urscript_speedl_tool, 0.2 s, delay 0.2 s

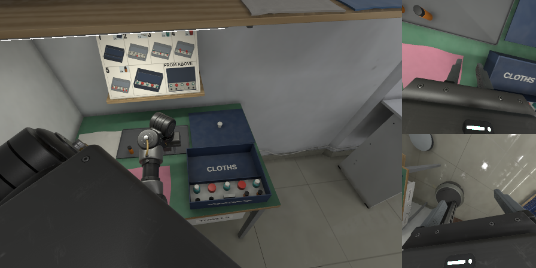R 621 421 -71, 0 100 0, 79 0 -61, 110. L -143 711 497, -2 99 13, 100 0 10, 34. Base. Head 38 50. Camera 829, 0 77 64, 100 0 0

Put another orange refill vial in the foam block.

speedl(in_tool([0.000, 0.000, 0.000, 0.00, 0.00, 0.00]), a=5) # right
rq_move(0) # right
speedl(in_tool([0.109, -0.181, 0.018, -0.02, -0.02, 0.00]), a=5) # left
rq_move(169) # left
set_base([0.000, 0.000, 0.00])
set_head([0.00, 0.00])
